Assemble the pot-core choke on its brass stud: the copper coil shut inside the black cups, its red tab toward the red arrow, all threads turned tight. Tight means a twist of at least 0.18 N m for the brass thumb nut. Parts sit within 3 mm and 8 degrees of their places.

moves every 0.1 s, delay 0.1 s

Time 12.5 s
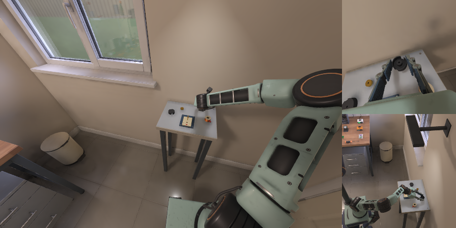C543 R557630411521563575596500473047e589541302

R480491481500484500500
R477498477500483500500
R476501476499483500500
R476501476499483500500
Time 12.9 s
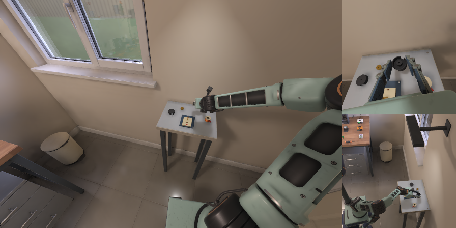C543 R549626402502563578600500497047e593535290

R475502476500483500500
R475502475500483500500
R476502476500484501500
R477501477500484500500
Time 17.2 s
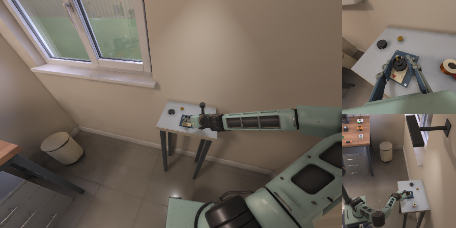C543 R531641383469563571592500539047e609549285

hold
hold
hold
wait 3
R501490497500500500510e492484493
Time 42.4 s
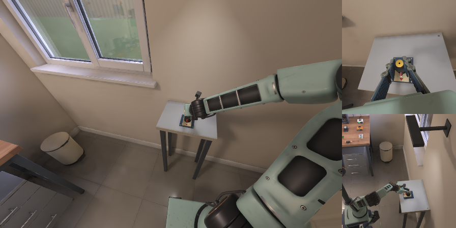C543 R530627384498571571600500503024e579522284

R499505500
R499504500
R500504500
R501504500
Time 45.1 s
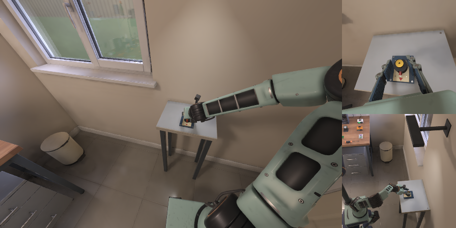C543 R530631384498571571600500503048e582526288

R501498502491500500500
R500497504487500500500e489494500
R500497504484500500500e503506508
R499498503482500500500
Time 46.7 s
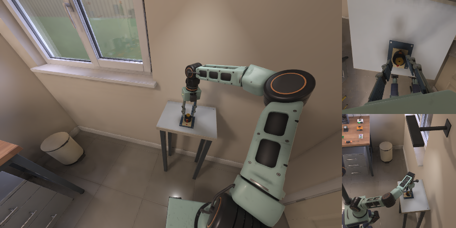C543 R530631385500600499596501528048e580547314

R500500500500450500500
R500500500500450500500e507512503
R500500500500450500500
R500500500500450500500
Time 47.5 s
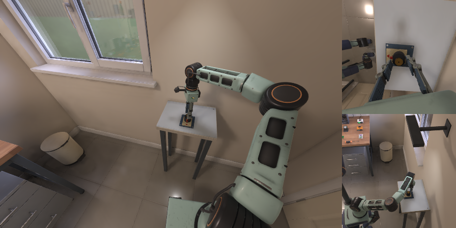C543 R530631385500600500480500598048e586557317

R500500500500450500500
R500500500500450500500e503509503
R500500500500457499500
R500500500500475499500
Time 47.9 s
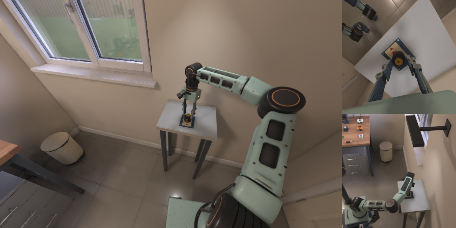C543 R530631385500600500419500559048e588561318

hold
R500500500
hold
R500500500499500500460
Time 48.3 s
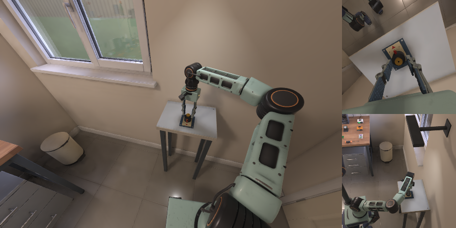C543 R530631385501600500412500547048e588562319

R501500500499500501460
R502501501500500501460
R501501501500500501465
R500500500500507500500
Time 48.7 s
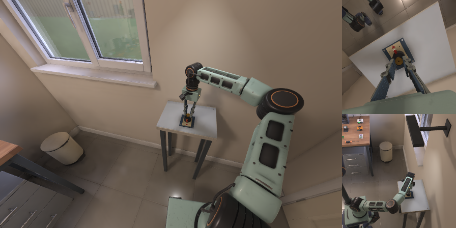C543 R530631386500600500412500547025e588563319

R500500500500528500500
R500500500500546500500
R500500500501555500500
R500500500501555500500
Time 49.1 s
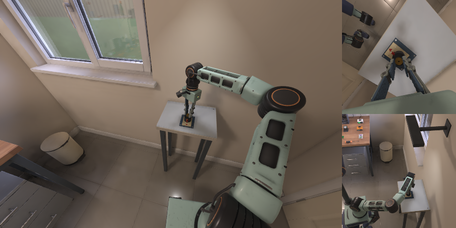C543 R531631385499600499443500582025e587561318

R500500501501556500500e494483495
R500500501501555500500
R500500501501556500500
R500500501501555500500
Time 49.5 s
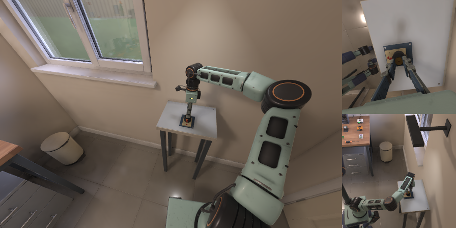C543 R531631385499600500522500597025e585555316

R500500501501555500500e490483495
R500500501501556500500
R500500502501555499500
R500500502501555499500e487484495
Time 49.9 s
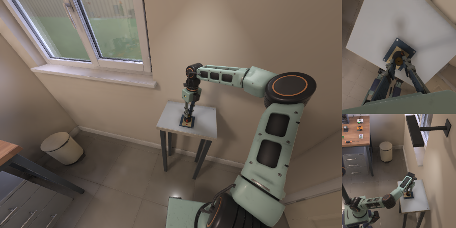C543 R530631385499600500587501550025e582548314

R500500502501555499500
R500500502501556499500
R501500502501555500500e493492498
R501500502501556500500e497496499
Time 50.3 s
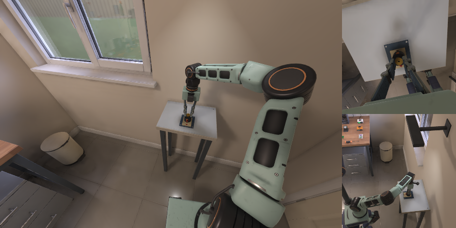C543 R530631385500600500596500470025e577542313

R501500502501556499500e498498500
R501500502501556499500e500501501
R501500501501555499500
R501500501501556500500e499500500
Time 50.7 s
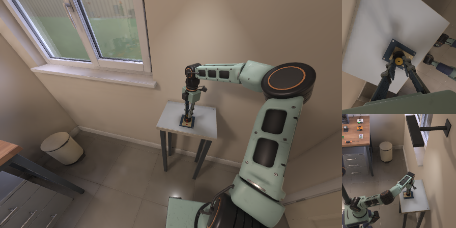C543 R530632385500600500543500410024e576542313

R501500501501556500500
R501500501501556500500
R501500501501556500500
R501500501500549500500
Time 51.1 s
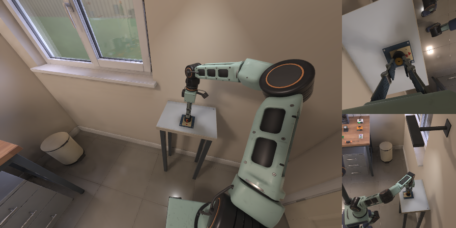C543 R530631385500600500462500408024e574540312

R501500501500528499500
hold
hold
R501500501501499500512
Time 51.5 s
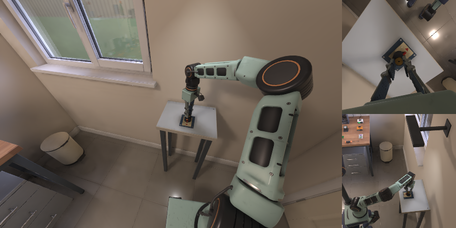C543 R530631385500600499432499427024e571538312

R501500501501498500500
R500500500500496500500
R500500499500492500500
R500500500500474500500
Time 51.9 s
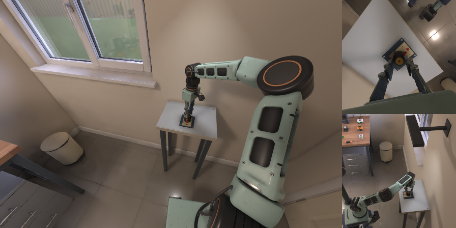C543 R530631386500600500435500424037e571538311

R500501500499456500500
R500501500499447500500
R500500500499445501500
R500500499499445501500e512513504
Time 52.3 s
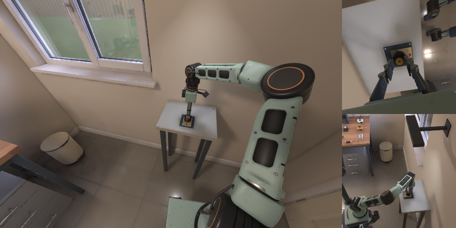C543 R531631386500600499494499400037e576542313

R500501500500446500500
R500500500500445500500
R500500500499445501500
R500501500499445501500
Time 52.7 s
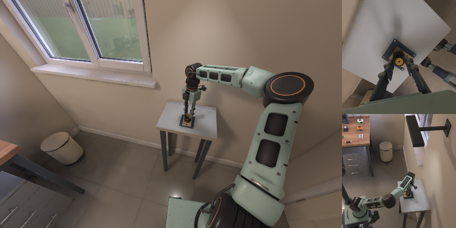C543 R531631385500600499568499427037e581549315

R500501500500445500500e507513504
R500500500500445500500
R499500500499446500500
R500501500499446501500
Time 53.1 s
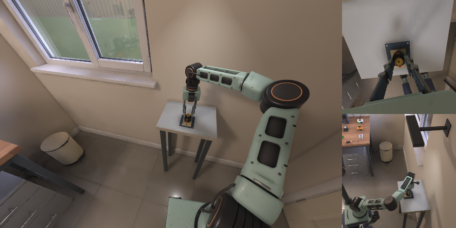C543 R531631386500600499600500500037e585555317

R499500500499445501500
R500500500500445500500
R500500500500446500500
R500500500499445500500
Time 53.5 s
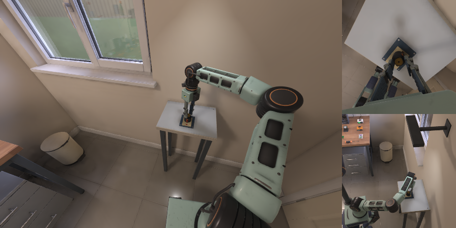C543 R530632386500600499569501573037e587561319

R500500500499445500500e501506502
R500501500499445501500e499496499
R500500500499446501500
R500500500499445501500e501503501
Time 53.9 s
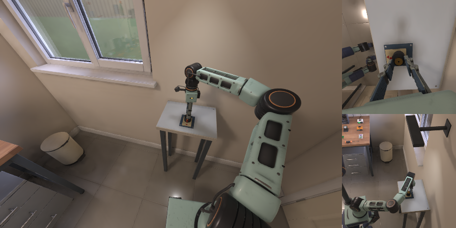C543 R531632386501600499494502600037e587564320

R500501500499445500500e500498499
R500499500500445500500
R499499500500446501500e500499499
R501501500499446501500e500497498
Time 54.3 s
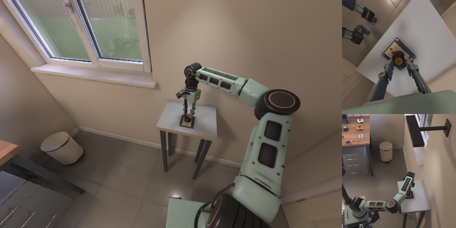C543 R530632386501600499423501564037e588564320

R501500500499445500500
R500500500499446500500
R499500500499450501500e502505501
R500500500500469501500
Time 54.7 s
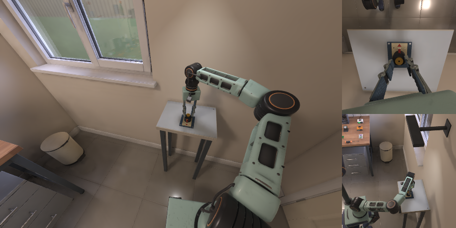C543 R530631385501600499401501489037e588566320

R500500500500488500500
hold
R500500500500500500500
hold
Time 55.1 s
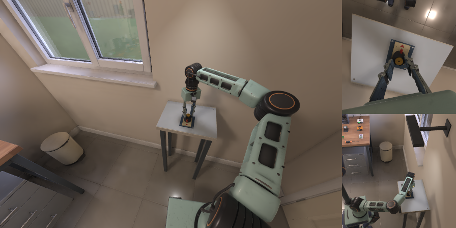C543 R530632385501600499405500470037e588566320

R500500500500500500463
hold
R500500499501500500500
hold
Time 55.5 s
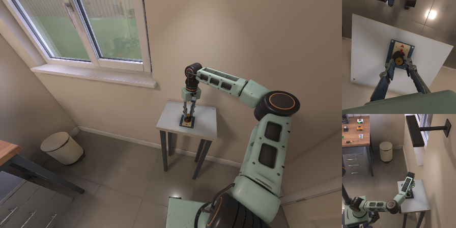C543 R530632385501600499405500470025e588566320

R500500500500504500500
R500500500500523500500
R500500500500544500500
R500500500501553500500e496485496
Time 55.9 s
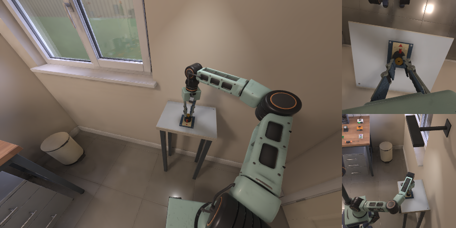C543 R530632385500600500400500493024e588565319

R500500499501554500500
R500500500501555500500
R499500500500556500500
R499500500500556501500e493485496
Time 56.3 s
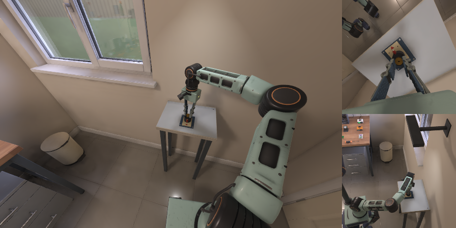C543 R530632385501600500426500568024e587559318

R499500500501555501500
R499500500501555500500
R499499500501555500500
R499499500501554500500e491485496
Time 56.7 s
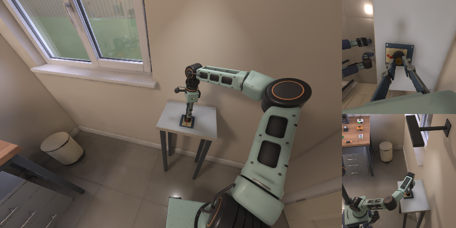C543 R530632385500600500500500600024e584553316

R499499500501555500500
R499499501501556500500e489484495
R499499501501554500500
R499499501501554500500e488485495
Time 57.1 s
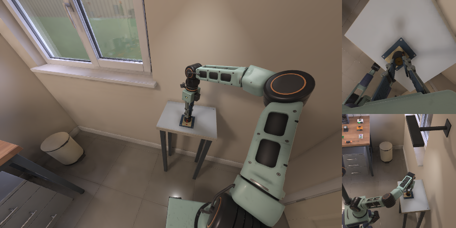C543 R530632385500600499573500568024e580547314

R499499501501555500500
R499499501501555500500e493492498
R499499501501555500500e497496499
R499499501501555500500e499498500
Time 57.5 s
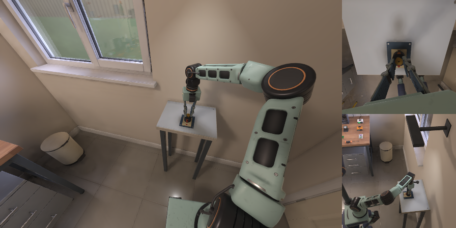C543 R530632385500600500600500493024e576542313

R499499501501556500500e500500500
R499499501500556500500
R499499501500555500500e500500500
R499499501501555500500e501501500
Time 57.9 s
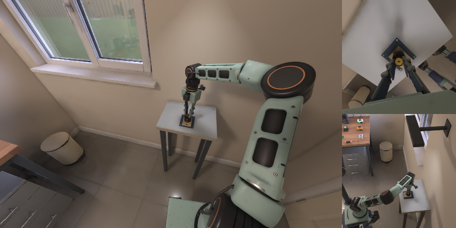C543 R530632385500600500562500422024e575541312

R499499501501552500500e501501500
R499499501501539500500
R499499500501526500500
R499499500501520500500e501500500
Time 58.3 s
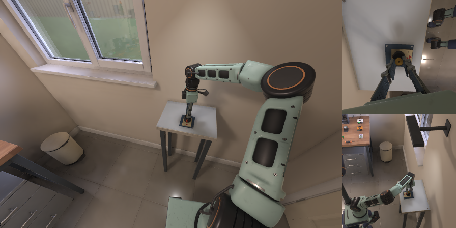C543 R530632385500600500501500400024e575541312

R499499500500518501500e505505501
R499499500500518501500
R499499500500518500500
R499499500501517500500
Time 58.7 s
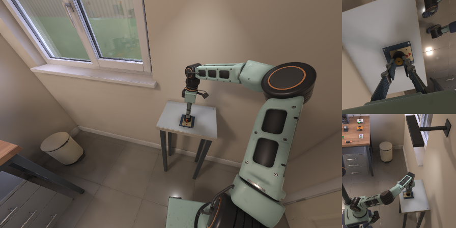C543 R530632385500600500473500404024e576542312

R499499500501518500500
R499499500500518500500
R499499500500518500500
R499499500500518500500
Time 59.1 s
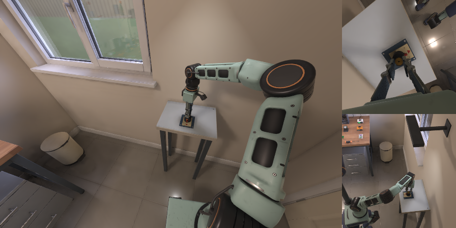C543 R530632385500600500448500415024e574540312

R499499500501517500500
R499499500501510500500
hold
R499499500500500500500
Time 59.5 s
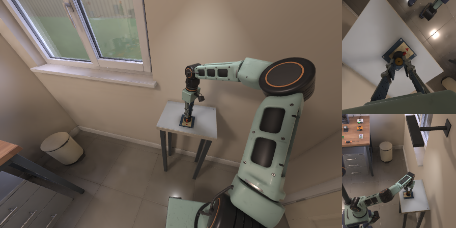C543 R530632385500600500432500426024e573539311

hold
R499499500500500500512
R499499500500499500500
R499499500500498500500
R500500500500496500500
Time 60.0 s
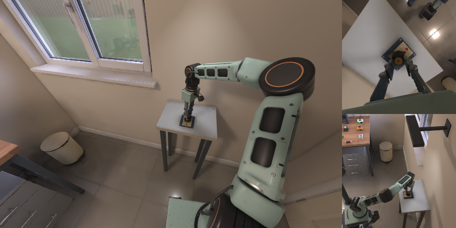C543 R530632385500600500433500426036e573539311

R501501500500492500500
R501501500500475500500
R500500500500457500500e510509503
R501500500499448500500
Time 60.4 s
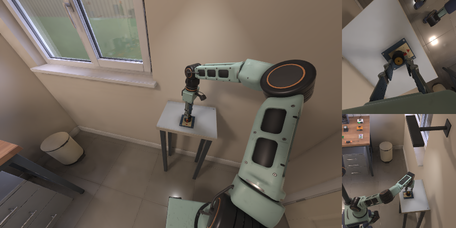C543 R530632385500600500455500411036e574540312

R500500500499447500500
R500501500500446500500e511513505
R500501500500447500500
R500500500500447499500
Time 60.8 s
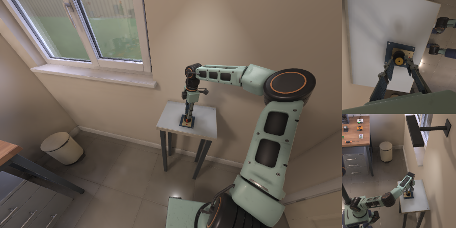C543 R530632385500600500532500405036e579546314

R501500500500447499500
R500500499499447500500
R500501500499447500500e506513504
R500501501499447500500
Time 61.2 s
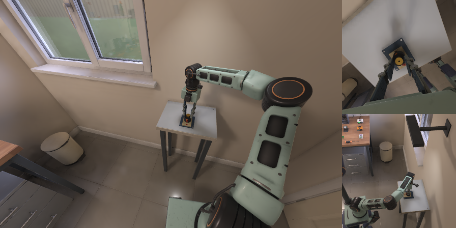C543 R530632385500600500590500457036e584552316

R500500500500446500500
R500500500500447500500
R500500500500447499500
R500500500500447500500
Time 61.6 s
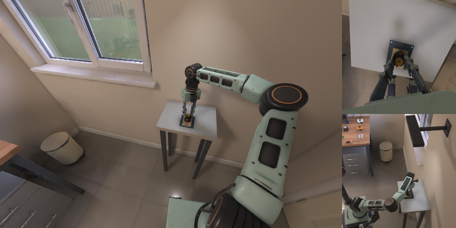C543 R530632385500600500594500534036e586558317

R500500500499447500500
R500500500499447500500
R499500500500446500500
R501501499500447499500e500498499
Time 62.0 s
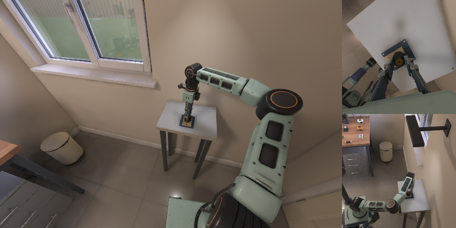C543 R530632385500600500541500591036e588564319

R501500500500447499500
R499499500499446500500e500502501
R500501500499446500500e499498500
R500500500499447500500
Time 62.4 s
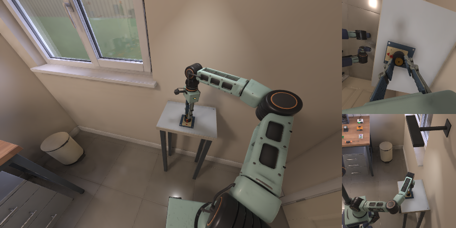C543 R530632385500600500463500593036e588565319

R500499500500447500500e501501500
R501500501500446500500e500496499
R501500500500450500500
R500500500499470500500
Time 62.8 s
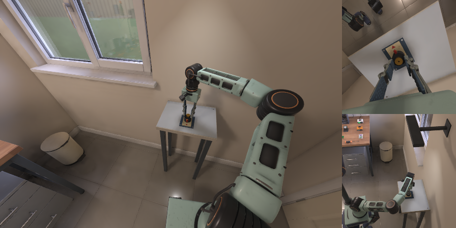C543 R530632386500600501408500539036e589564319

R500501500499489500500
hold
hold
R500500500500500500464
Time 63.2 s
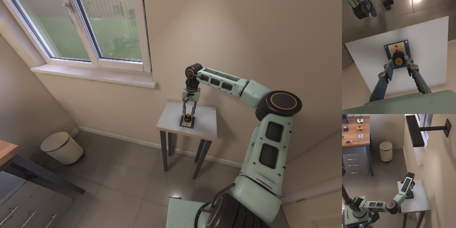C543 R530632385500600500402500521036e589565319

R500499500
hold
R500499500500504499500
R500499500501523499500
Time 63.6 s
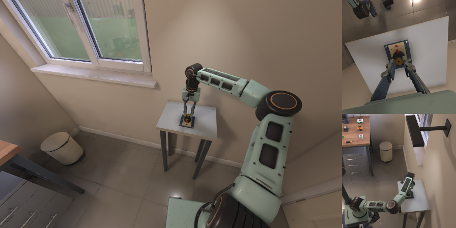C543 R530632385500600500402500522025e589565319

R500499500501543500500e496487496
R500500500501552500500
R500499500500554500500
R500499500501554500500
